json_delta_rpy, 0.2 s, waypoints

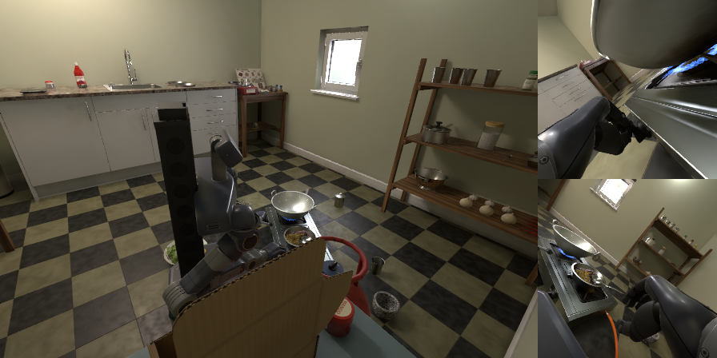R 279 -50 337, 47 25 -85, 75 40 53, 31, tips 15 24 124, 21 69 126, 4 70 126, -13 70 121, -28 72 109. L 419 616 77, 28 50 -82, -40 -71 -58, 0, tips 12 -45 121, 23 -49 125, 2 -53 127, -13 -47 122, -27 -49 109. Base. Camera -72 -959 1241, 28 85 -44, 95 -30 3

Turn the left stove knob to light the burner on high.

{"right": {"position": {"x": 0.0, "y": 0.1, "z": 0.0}, "grip": 0.31, "thumb": {"thumb_x": 0.4, "thumb_y": 0.4, "thumb_z": -0.5}, "index": {"index_x": -0.1, "index_y": -0.5, "index_z": 0.1}, "middle": {"middle_x": 0.0, "middle_y": 0.2, "middle_z": -0.3}, "ring": {"ring_x": 0.0, "ring_y": -0.6, "ring_z": 0.0}, "little": {"little_x": 0.1, "little_y": -0.5, "little_z": 0.0}}, "left": {"position": {"x": 0.0, "y": -1.2, "z": -2.8}, "rotation": {"roll": -0.2, "pitch": 0.2, "yaw": -0.1}, "thumb": {"thumb_x": 0.9, "thumb_y": 1.1, "thumb_z": 0.5}, "index": {"index_x": 0.4, "index_y": -1.0, "index_z": 0.5}, "middle": {"middle_x": 0.2, "middle_y": 0.0, "middle_z": -0.3}, "ring": {"ring_x": 0.0, "ring_y": 0.1, "ring_z": 0.0}, "little": {"little_x": 0.0, "little_y": 0.1, "little_z": 0.0}}, "base": {"forward": 0.0, "left": 0.1, "turn_left": 0.0}}
